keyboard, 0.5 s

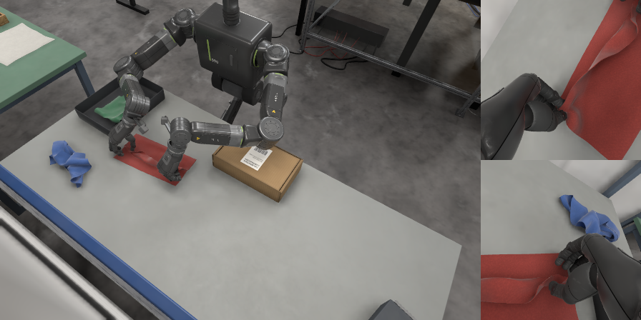R -424 1019 789, 3 100 2, -88 4 -47, 28, tips 15 25 124, 21 68 125, 4 69 125, -12 69 122, -27 71 109. L -215 1005 680, 23 96 17, 77 -29 56, 0, tips 14 -46 123, 23 -51 126, 3 -44 124, -13 -47 122, -28 -49 110. Base. Camera 1883, 2 80 59, 100 -3 0

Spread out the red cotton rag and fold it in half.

R> a27 s15 k1 q6 j1
